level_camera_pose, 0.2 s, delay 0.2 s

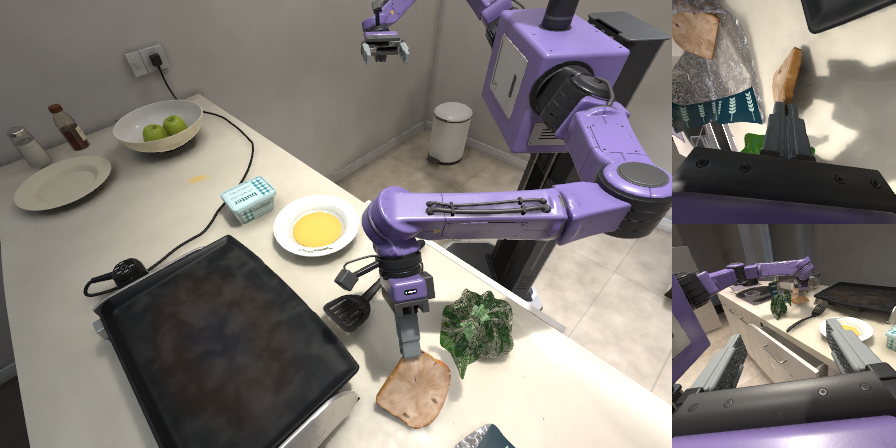R 117 354 983, 8 7 -99, -99 -6 -8, 94. L 81 528 243, 10 79 -61, -13 61 78, 2. Camera 622, -5 71 70, 100 7 0
R529589496508507401401494492094 L520632311510579439487561578002

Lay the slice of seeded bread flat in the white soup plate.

L519621314511575435488566575006
